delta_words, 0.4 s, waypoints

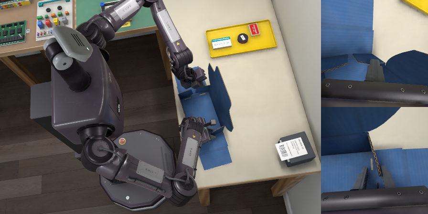R 29 1540 504, 47 87 12, 25 0 -97, 30. L -2 1473 729, 41 91 10, 88 -42 22, 0. Base. Camera 1561, -13 91 39, 99 14 0

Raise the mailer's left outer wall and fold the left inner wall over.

R left 1 down 3 tipaway 0 close 30 L down 3 tipaway 0 B500500500
